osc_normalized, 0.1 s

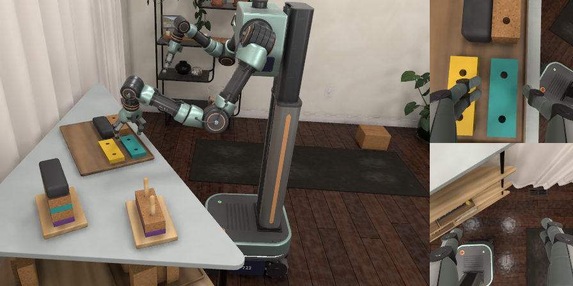R 469 -338 968, 34 0 -94, 1 -100 0, 126, tips 0 -75 146, 12 74 147, -12 74 147. L 554 248 865, 17 -29 -94, -87 -50 0, 66, tips 0 42 145, 12 -41 147, -12 -41 146. Base. Camera 251 1523 1546, -3 -87 -48, -100 0 5

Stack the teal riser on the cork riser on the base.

[0.000, 0.000, 0.000, 0.000, 0.000, 0.000, -1.00, 0.000, 0.000, 0.000, 0.000, 0.000, 0.000, 0.000, 0.000, 0.000, -0.016, -0.009, -0.063, 0.000, 0.000, 0.000, -0.06, 0.000, 0.000, 0.000, 0.000, 0.000, 0.000, 0.000, 0.000, 0.000, 0.000, 0.000, 0.000]
